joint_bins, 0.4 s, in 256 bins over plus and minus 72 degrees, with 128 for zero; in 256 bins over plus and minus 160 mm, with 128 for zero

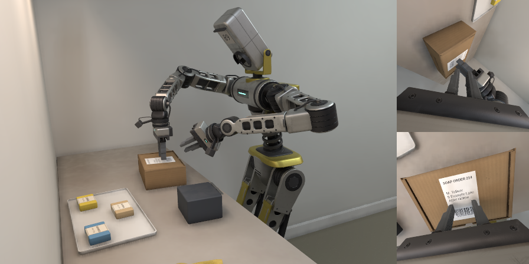R joints 107 -8 -121 61 -58 71 59, 491 63 975, 0 0 -100, 0 -100 0, 41. L joints 60 86 -74 133 -103 17 116, 423 186 1035, 61 -65 -44, 57 -2 82, 16. Torso joints 439. Base. Camera 703 1348 1371, -27 -94 -23, -96 28 -4

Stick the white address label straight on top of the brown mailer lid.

130 130 127 141 126 122 136 94 130 136 131 124 170 131 89 38 128 128 128 128
